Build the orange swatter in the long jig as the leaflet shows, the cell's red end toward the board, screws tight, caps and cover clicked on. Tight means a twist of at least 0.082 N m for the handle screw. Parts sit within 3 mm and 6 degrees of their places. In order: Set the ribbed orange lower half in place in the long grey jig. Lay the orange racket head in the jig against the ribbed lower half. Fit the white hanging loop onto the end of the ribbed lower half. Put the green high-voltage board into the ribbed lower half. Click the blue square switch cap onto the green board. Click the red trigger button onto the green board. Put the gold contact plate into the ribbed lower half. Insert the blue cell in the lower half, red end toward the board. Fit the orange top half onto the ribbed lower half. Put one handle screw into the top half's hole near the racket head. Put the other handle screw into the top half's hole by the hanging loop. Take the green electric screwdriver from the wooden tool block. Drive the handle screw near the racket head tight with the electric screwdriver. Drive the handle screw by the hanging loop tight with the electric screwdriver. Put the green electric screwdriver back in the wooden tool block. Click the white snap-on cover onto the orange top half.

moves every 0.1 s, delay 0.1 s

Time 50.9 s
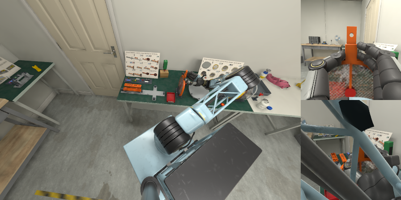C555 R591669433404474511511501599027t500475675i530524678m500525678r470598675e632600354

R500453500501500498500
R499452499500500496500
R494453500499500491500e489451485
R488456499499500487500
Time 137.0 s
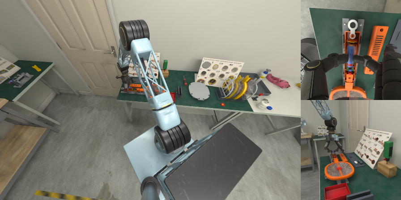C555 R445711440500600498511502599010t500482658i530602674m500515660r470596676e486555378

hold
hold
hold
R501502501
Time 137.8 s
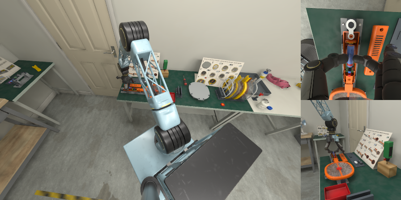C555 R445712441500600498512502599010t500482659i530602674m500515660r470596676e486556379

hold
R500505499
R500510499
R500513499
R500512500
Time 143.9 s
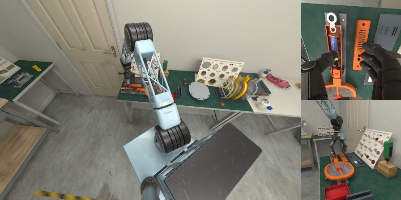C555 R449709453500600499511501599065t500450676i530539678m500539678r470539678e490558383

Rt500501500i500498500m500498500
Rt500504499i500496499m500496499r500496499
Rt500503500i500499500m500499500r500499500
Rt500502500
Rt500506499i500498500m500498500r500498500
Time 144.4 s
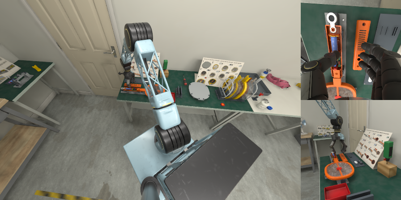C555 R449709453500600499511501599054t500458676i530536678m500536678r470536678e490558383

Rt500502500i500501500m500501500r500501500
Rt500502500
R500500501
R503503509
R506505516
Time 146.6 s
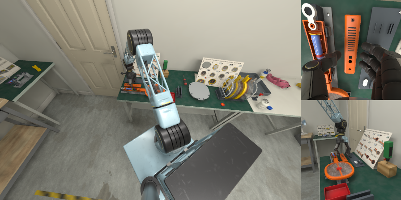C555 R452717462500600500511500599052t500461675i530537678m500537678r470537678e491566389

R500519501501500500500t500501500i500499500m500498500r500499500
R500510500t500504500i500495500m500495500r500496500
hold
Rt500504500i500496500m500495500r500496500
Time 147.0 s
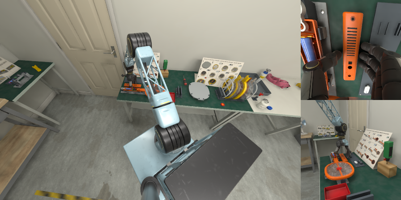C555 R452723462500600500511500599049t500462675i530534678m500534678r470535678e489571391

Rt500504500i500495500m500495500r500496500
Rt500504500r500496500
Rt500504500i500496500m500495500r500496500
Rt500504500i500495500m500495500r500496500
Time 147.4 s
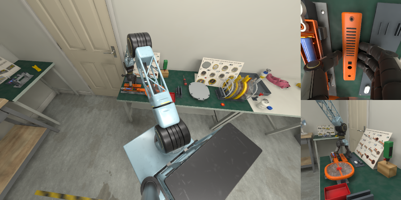C555 R452723462500600500511500599042t500464676i530530678m500530678r470530678e489571391

Rt500499500r500496500
Rt500504499i500499500m500499500r500499500
Rt500512497i500496499m500495499r500496499
Rt500521494i500492497m500492497r500493497
Rt500522493i500490497m500490497r500491497
Rt500521494i500489497m500489497r500490497
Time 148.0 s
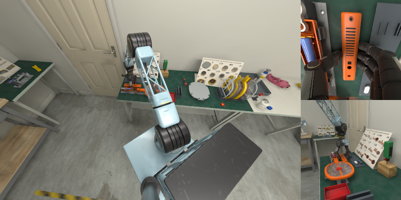C555 R452723462500600500511500599038t500466675i530527678m500528678r470528677e489571391

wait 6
R501488499
R502473497
R505461489
R508460481500501500500
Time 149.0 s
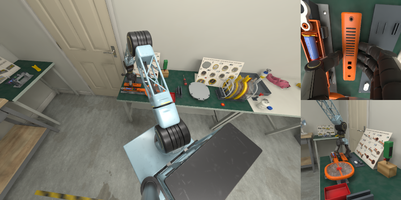C555 R453718462500600501511499599037t500467675i530527678m500527678r470528677e490567388

R508466480
R507474483
R504486490
hold
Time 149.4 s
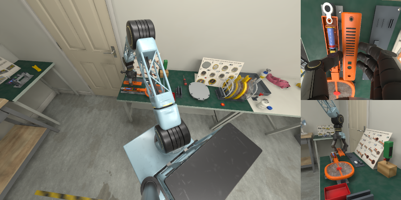C555 R455705454500600501512499599037t500467675i530527678m500527678r470528677e493554381

hold
hold
hold
R500500490
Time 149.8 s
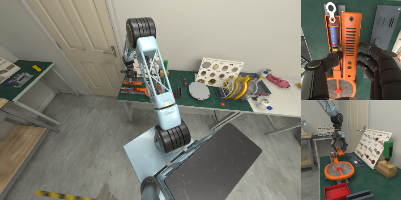C555 R456703453500600501512499599037t500467675i530527678m500527678r470528677e494553380

R498500481
R497499475
R497499477
R499503479
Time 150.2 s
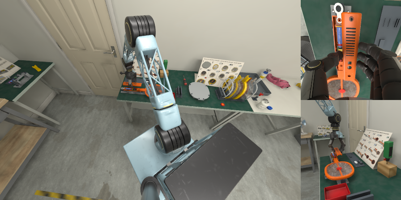C555 R455703447500600501512499599037t500467675i530527678m500527678r470528677e493550377

R499505482
R499512488
R499517496
R500514500
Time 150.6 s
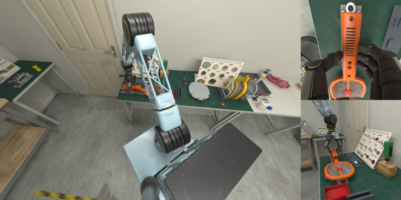C555 R454706440500600501512499599037t500467675i530527678m500527678r470528677e491548375

hold
hold
hold
R500501500
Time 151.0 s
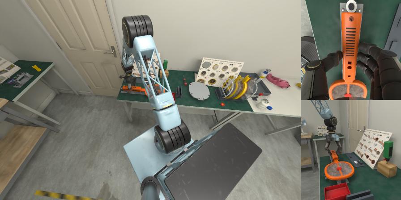C555 R454709440500600501512499599037t500467675i530527678m500527678r470528677e490550377

hold
R500501500
hold
hold
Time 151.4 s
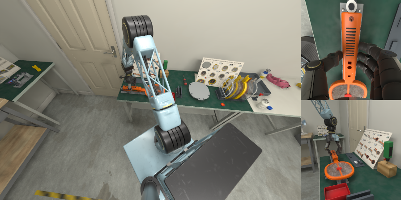C555 R454709440500600501512499599037t500467675i530527678m500527678r470528677e490550377

hold
R500503499500501500500
R500507500
R500509500e502506506
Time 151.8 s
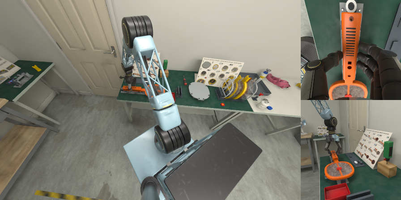C555 R454710440500600501513499599037t500467675i530527678m500527678r470528677e490551377

R500508500e502506506
Re501503503
hold
hold
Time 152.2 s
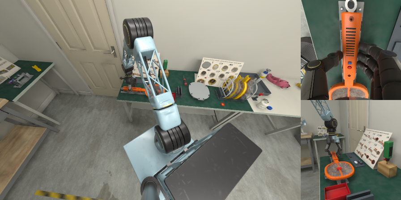C555 R454713440500600501513499599037t500467675i530527678m500527678r470528677e490553379

R500502500t500515496i500492498m500491498r500492498
Rt500505499i500497499m500497499r500497499
R500501500t500499500i500501500m500501500r500501500
hold
Ri500501500m500501500r500501500
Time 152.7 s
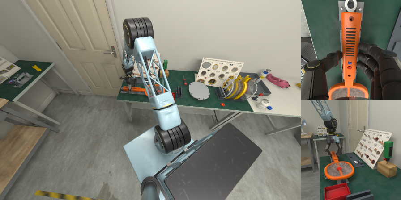C555 R454713440500600501513499599041t500465675i530529678m500529678r470529678e491553379

Rt500499500i500501500m500501500r500501500
Rt500497500i500503500m500503500r500503500
Rt500496500i500504500m500504500r500504500
Ri500503500m500503500r500503500
Ri500504500m500504500r500503500
Rt500500501
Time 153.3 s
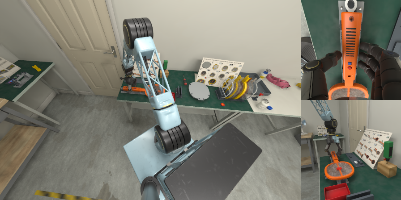C555 R454713440500600501513499599048t500462675i530532678m500533678r470533678e490553379

Ri500503500r500502500
R500498499
R500489499
R500479500
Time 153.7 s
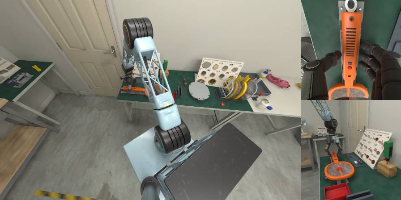C555 R454713440500600501513499599051t500461676i530536678m500535678r470535678e490553378

R500475500
R500479500
R500488500
hold
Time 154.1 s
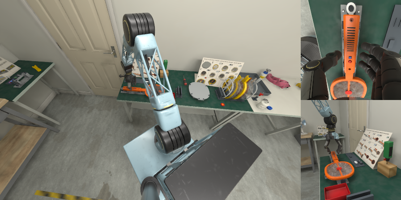C555 R454704440500600501513499599051t500462676i530536678m500536678r470536678e492547375

R500500500
hold
hold
hold
hold
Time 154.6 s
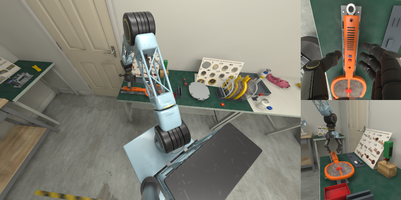C555 R454703440500600501513499599051t500462676i530536678m500536678r470536678e492547374

R500499500
hold
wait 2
R489506501t500499499i500501500m500501500r500501500
R478513502499499500500
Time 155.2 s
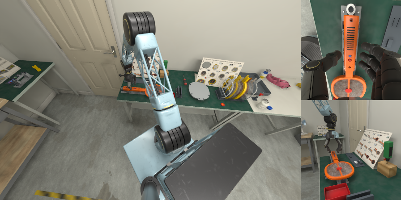C555 R454703440500600501513499599051t500462676i530536678m500536678r470536678e492546374

R472518502t500499500m500501500
R476518502500499500500
R485517501
R493516500t500502500i500498500m500498500r500499500
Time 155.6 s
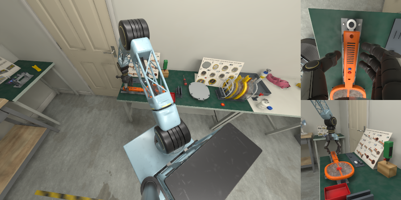C555 R444710441500600500512500599053t500460676i530537678m500536678r470536678e486553377

R499510501t500505500i500495500m500495500r500496500
R500504500t500505500
Rt500505500i500495500m500495500r500496500
Rt500505500i500495500m500495500r500496500
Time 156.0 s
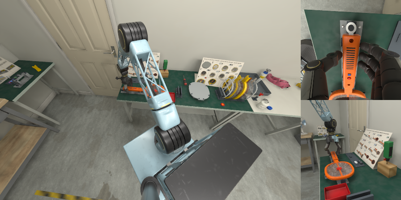C555 R443714441500600500512500599044t500464676i530532678m500532678r470533678e484556379

Rt500505500i500495500m500495500r500496500
Rt500500499i500501500m500501500r500496500
Rt500504499i500498500m500498500r500499500
Rt500513496i500494498m500494498r500496499
Rt500520494i500489497m500489497r500492498
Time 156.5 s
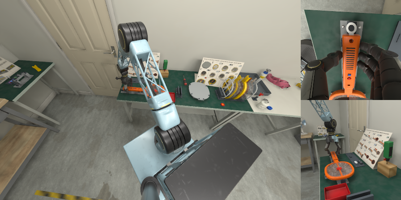C555 R443714441500600500512500599042t500466676i530531678m500531678r470530678e484556379

Rt500522493i500488497m500488497r500490497
Rm500488497r500489497
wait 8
R500500499500499499500
hold
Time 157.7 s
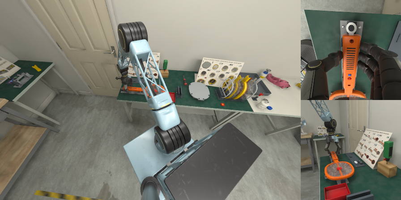C555 R443714441500600500512500599038t500468675i530529678m500529678r470530678e484556379

hold
hold
R500501500
hold
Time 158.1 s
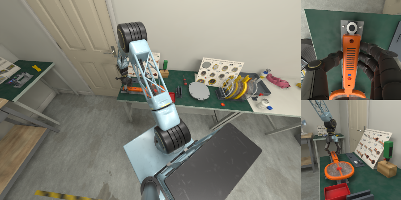C555 R443714441501600500511500599038t500468675i530529678m500529678r470530678e483557378

R500501499500500499500
hold
R500502500
R500502500499500499500
hold
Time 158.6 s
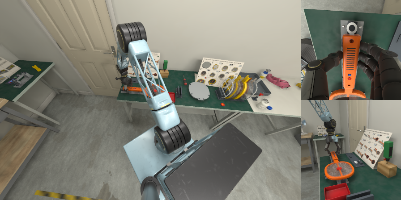C555 R443714441501600500511499599038t500468675i530529678m500529678r470530678e483557378

hold
hold
hold
R500500500
hold
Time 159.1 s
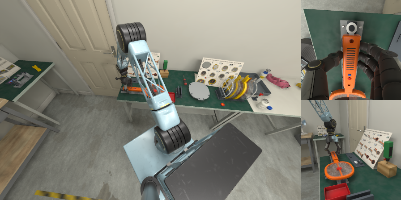C555 R443714441502600500511500599038t500468675i530529678m500529678r470530678e482557378

hold
R501500500
R501501501
hold
hold
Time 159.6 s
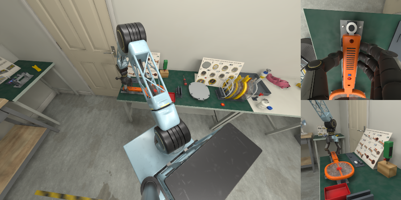C555 R443714441502600500511500599038t500468675i530529678m500529678r470529678e482557378

R500502500
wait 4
R500501499
R500500499t500515496i500492498m500491498r500492498
Rt500505498i500497499m500497499r500497499
Rt500499500i500501500m500501500r500501500
R500500500
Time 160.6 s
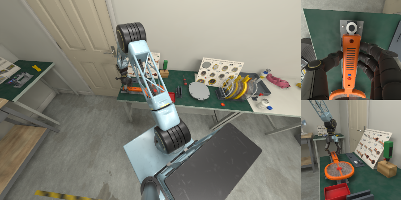C555 R443714441502600500511500599039t500467675i530530678m500530678r470530678e482557378

Ri500501500m500501500r500501500
Rt500499500i500501500m500501500r500501500
Rt500497500i500503500m500503500r500503500
Rt500496500i500505500m500504500r500504500
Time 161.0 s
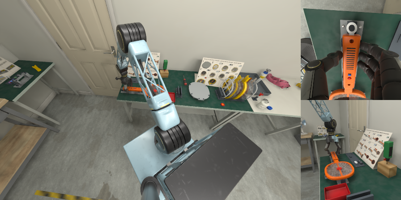C555 R443714441502600500511500599043t500465676i530531678m500532678r470532678e482557378

hold
Rm500503500
Rr500501500
Rm500501500
R500498500
R500491500
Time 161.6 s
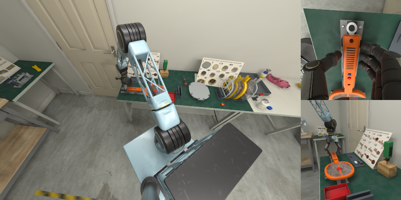C555 R443714441502600499511500599051t500462676i530536678m500536678r470535678e482557378

R500484500
R501482499
R501484499
R500491500
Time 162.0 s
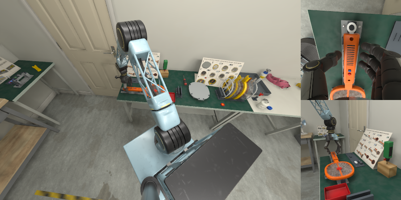C555 R443709441502600500511500599051t500462676i530536678m500536678r470535678e483554376

hold
hold
R500500500
hold
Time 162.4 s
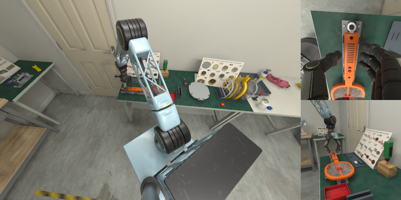C555 R443707441502600499511500599051t500462676i530536678m500536678r470535678e484553376

hold
Ri500501500r500501500
Rt500492503i500514503m500508502r500514503
Rt500474506i500541502m500525504r500536504
Rt500457503i500564493m500538502r500566492
Rt500455497i500567479m500540498r500564483
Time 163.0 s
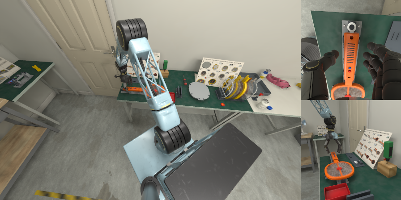C555 R443707441502600499511500599083t500447680i530564682m500553682r470562683e484553376

Ri500541482m500531496r500543481
Ri500518489r500517490
Rt500492497i500511491r500513489
Rr500510492
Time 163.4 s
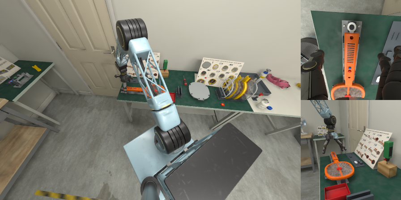C555 R443707441502600499511500599152t500410677i530618663m500590679r470616664e484553376

R501499501t500500499m500498499
R506498505500504500500t500505500m500494500
R511497510500510500500t500508500m500492500
R516496514501515500500t500510500m500491500
